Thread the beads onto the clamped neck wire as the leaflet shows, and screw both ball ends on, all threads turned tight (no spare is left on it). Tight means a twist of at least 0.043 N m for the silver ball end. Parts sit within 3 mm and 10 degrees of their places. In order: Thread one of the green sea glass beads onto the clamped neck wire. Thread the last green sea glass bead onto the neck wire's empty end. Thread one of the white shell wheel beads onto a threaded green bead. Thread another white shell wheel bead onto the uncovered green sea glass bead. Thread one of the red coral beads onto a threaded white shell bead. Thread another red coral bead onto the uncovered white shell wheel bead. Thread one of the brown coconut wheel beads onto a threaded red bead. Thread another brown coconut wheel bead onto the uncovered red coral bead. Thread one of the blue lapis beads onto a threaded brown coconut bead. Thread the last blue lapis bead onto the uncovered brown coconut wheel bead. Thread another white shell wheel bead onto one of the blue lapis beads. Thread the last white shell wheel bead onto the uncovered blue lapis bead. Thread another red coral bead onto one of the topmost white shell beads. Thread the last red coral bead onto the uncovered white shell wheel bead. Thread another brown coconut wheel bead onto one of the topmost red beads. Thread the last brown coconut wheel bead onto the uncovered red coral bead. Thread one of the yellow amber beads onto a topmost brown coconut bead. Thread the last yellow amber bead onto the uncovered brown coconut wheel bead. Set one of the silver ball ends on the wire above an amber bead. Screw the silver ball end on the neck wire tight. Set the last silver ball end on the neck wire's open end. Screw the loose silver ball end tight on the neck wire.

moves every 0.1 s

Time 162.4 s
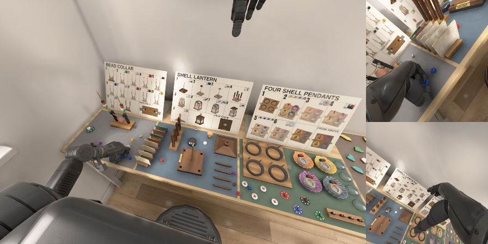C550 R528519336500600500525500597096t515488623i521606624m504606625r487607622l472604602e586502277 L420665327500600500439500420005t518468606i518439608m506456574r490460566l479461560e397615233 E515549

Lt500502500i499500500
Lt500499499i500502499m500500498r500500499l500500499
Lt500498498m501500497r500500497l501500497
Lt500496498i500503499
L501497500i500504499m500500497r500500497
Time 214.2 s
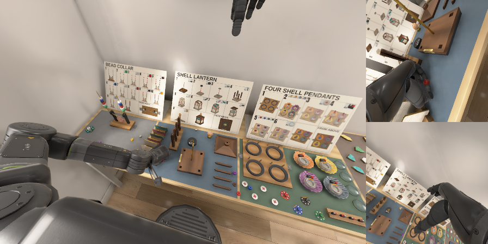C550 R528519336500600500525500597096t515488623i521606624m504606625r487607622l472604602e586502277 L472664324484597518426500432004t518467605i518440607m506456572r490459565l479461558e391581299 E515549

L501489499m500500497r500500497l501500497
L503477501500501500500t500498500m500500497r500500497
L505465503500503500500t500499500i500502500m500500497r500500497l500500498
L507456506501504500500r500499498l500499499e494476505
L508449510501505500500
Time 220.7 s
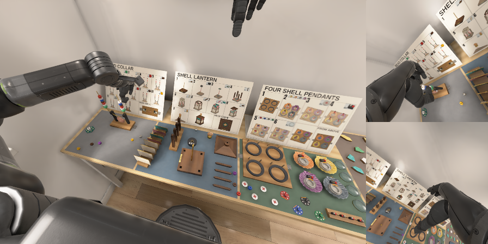C550 R528519336500600500525500597096t515488623i521606624m504606625r487607622l472604602e586502276 L440597366481598502487500401013t517473607i517433607m506456574r490460566l478461560e381551295 E515549

L553499474500511498500
L552500474500511498500
L552501473499512498500e516498519
L550504472499512498500e517498519
L550506471499512498500
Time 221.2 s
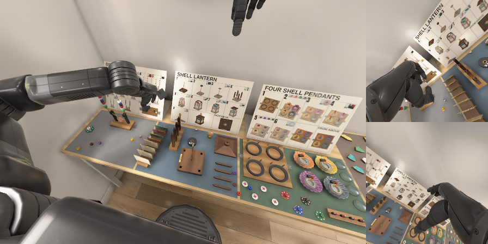C550 R528519336500600500525500597096t515488623i521606624m504606625r487607622l472604602e586501276 L466598353485599505467500406013t517473607i517433607m506456574r490460566l478461560e388550304 E515549

L549508470499512497500
L547509470499513497500
L547512469499513498500
L546514469499513498500e528507520
L545515469498513498500e529509519
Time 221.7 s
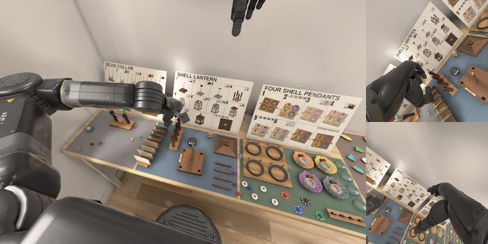C550 R528520336500600500525500597096t515488623i521606624m504606625r487607622l472604602e586502277 L490605339490599506447500415013t517473607i517433607m506456574r490460566l478461560e402555316 E515549

L544517468498514498500e531510518
L544521466498514498500e534516517
L543521467499514498500e536517515
L541522468499514498500e536519512
L540525468499515498500e535519510
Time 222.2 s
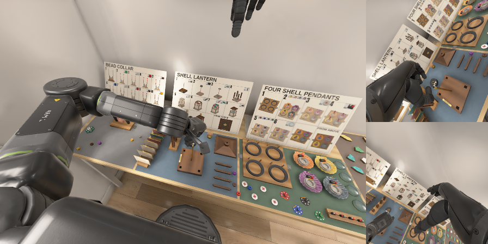C550 R528519336500600500525500597096t515488623i521606624m504606625r487607622l472604602e586502277 L512617322494600506427499431013t517473607i517433607m506456574r490460566l478461560e419562324 E515549

L539525468498515498500e535520507
L538526467498514498500e535522505
L537527467498514498500e536523502
L536529468499514498500e536523499
L537530468499514498500e536523497
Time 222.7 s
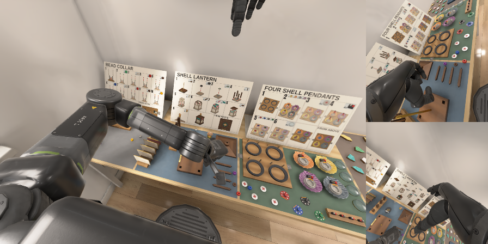C550 R528519336500600500525500597096t515488623i521606624m504606625r487607622l472604602e585502276 L532631306498600504412500452013t517473607i517433607m506456574r490460566l478461560e438573326 E515549

L536530468499514499500
L536531468498515499500
L534530470498514499500
L533530470499513499500
L530528473499512499500e532515489
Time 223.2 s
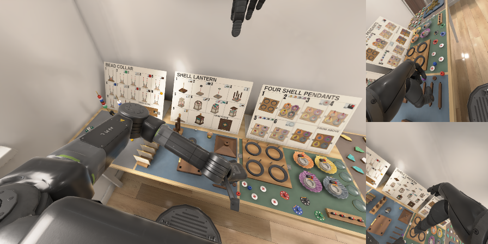C550 R528519336500600500525500597096t515488623i521606624m504606625r487607622l472604602e585502277 L549646292499600501404499473013t517472607i517433607m506456574r490460566l478461560e457584322 E515549

L525524477499510499500e527511490
L520519483499508499500
L514514488500506499500
L509511493
L505508497500501500500
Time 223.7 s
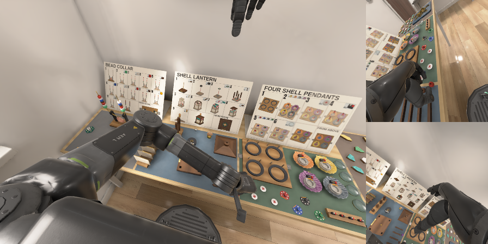C550 R528519336500600500525500597096t515488623i521606624m504606625r487607622l472604602e585502277 L559657284500600501401500486013t517473607i517433607m506456574r490460566l478461560e467589318 E515549

L503506500
L501503502
hold
hold
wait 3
L498499499
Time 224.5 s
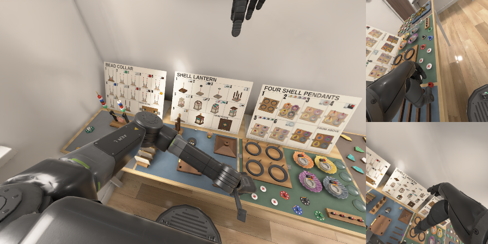C550 R528519336500600500525500597096t515488623i521606624m504606625r487607622l472604602e585502277 L559658285499600500401499486013t517473607i517433607m506456574r490460566l478461560e468590317 E515549

hold
L498499500
hold
hold
hold
L500505500
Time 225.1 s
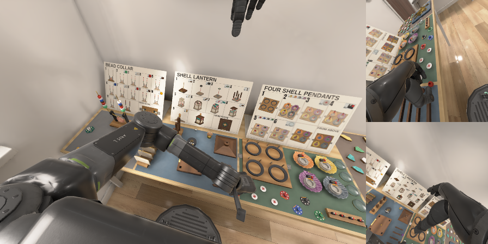C550 R528519336500600500525500597096t515488623i521606624m504606625r487607622l472604602e585502277 L559658285499600500401499486013t517473607i517433607m506456574r490460566l478461560e467589317 E515549

L500510501
L500514501
L500513500
L500510499
L499506499
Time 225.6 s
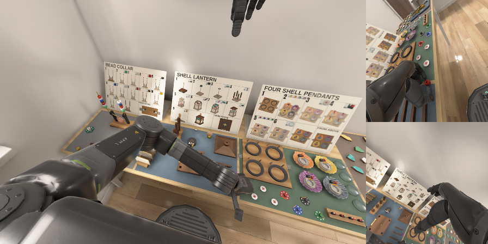C550 R528519336500600500525500597096t515488623i521606624m504606625r487607622l472604602e585502277 L559664285499600500401499486013t517473607i517433607m506456574r490460566l478461560e467593315 E515549

hold
L499501500
hold
hold
Lt500497500i500502501
Lt500495500i500504501
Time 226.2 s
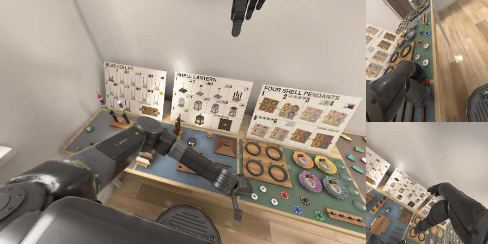C550 R528519336500600500525500597096t515488623i521606624m504606625r487607622l472604602e585502277 L559665285499600500401500486013t517472607i517433607m506456574r490460566l478461560e467593315 E515549

hold
Li500505500
Li501505500
Lt500499500i501505500
Lt500502499i500501499
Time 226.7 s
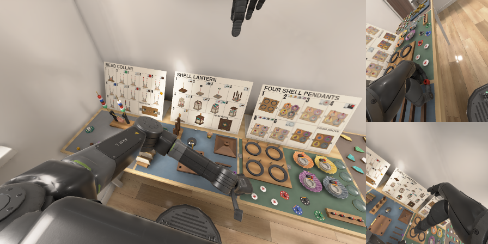C550 R528519336500600500525500597096t515488623i521606624m504606625r487607622l472604602e585502277 L559665286500600500401500486005t517468607i518439608m506456574r490460566l478461560e467593315 E515549

Lt500499498i500502498m500500498r500500498l500499498
L499499499m500500497r500500497l501500497
L499495499t501496498i501503499m500500497l501499497
L498489500t500498500i500502500m500500497r500500497l501499497e499492505
L494483503500499499500t500499500m500500497r500500497l500500498e494489508
